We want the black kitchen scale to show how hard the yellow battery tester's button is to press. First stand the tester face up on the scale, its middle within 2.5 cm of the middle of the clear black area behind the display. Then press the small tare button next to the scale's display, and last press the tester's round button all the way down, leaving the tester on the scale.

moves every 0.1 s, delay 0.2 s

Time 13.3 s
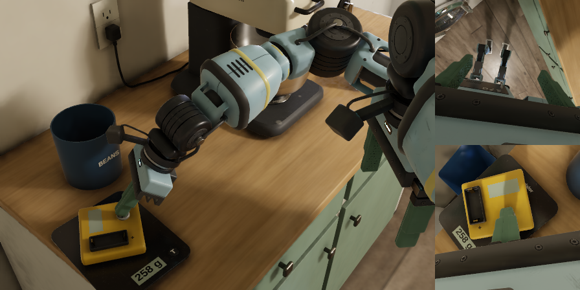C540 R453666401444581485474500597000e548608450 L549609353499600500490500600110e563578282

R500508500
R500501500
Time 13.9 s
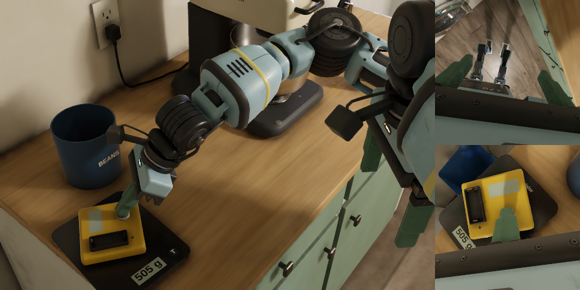C540 R453666401444582485474500597000e548608450 L549609353499600500490500600110e563578282

hold
R500495500500500499540
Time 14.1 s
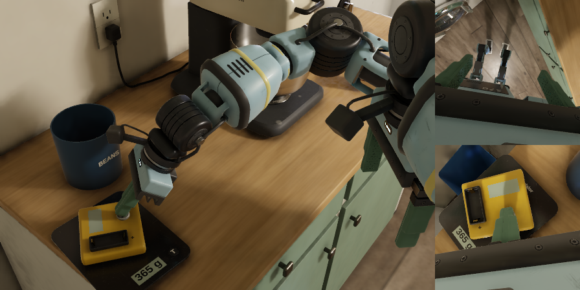C540 R453666401444581485474500597000e548608450 L549609353499600500490500600110e563578282

R501486500500500499540
R505476500500500500540
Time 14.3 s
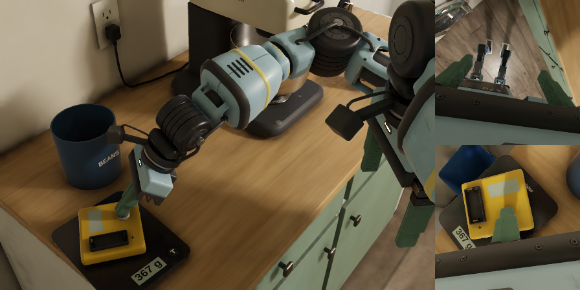C540 R453666401444581485474500597000e548608450 L549609353499600500490500600110e563578282

R510470500500500500540
R518471500500500500540
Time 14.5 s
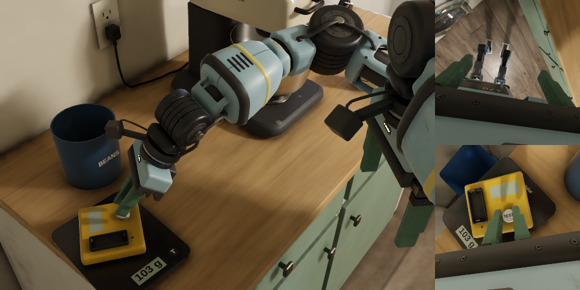C540 R454662401444582485474500597025e548607450 L549609353499600500490500600110e563578282

R523475500500500500540
R526478501500500500540e517492516
